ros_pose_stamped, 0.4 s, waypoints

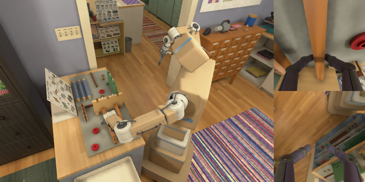R 333 -369 284, 17 2 -98, -9 100 1, 41, tips 0 -29 146, 0 28 147. L 512 280 44, 40 -34 -85, 64 77 0, 21, tips 0 19 146, 0 -18 146. Base. Camera 6 889 1116, 29 -67 -69, -90 -43 3
right_pose: {position: {x: 0.3325, y: -0.3691, z: 0.2836}, orientation: {x: -0.043, y: 0.995, z: 0.007, w: 0.088}}
right_gripper: {position: 0.0405}
right_thumb: {thumb_x: 0.0000, thumb_y: -0.0289, thumb_z: 0.1458}
right_index: {index_x: 0.0000, index_y: 0.0282, index_z: 0.1466}
left_pose: {position: {x: 0.5116, y: 0.2805, z: 0.0444}, orientation: {x: 0.328, y: 0.904, z: -0.094, w: 0.256}}
left_gripper: {position: 0.0206}
left_thumb: {thumb_x: 0.0000, thumb_y: 0.0189, thumb_z: 0.1456}
left_index: {index_x: 0.0000, index_y: -0.0182, index_z: 0.1464}
base: {forward: 0.0000, left: 0.0000, turn_left: 0.000}

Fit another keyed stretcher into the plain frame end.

right_pose: {position: {x: 0.3910, y: -0.4190, z: 0.2615}, orientation: {x: -0.152, y: 0.983, z: 0.025, w: 0.104}}
right_gripper: {position: 0.0200}
right_thumb: {thumb_x: 0.0000, thumb_y: -0.0220, thumb_z: 0.1447}
right_index: {index_x: 0.0000, index_y: 0.0189, index_z: 0.1449}
left_pose: {position: {x: 0.5090, y: 0.2820, z: 0.0503}, orientation: {x: 0.328, y: 0.904, z: -0.094, w: 0.256}}
left_gripper: {position: 0.0465}
left_thumb: {thumb_x: 0.0000, thumb_y: 0.0321, thumb_z: 0.1456}
left_index: {index_x: 0.0000, index_y: -0.0318, index_z: 0.1464}
base: {forward: -0.0001, left: 0.0001, turn_left: 0.000}
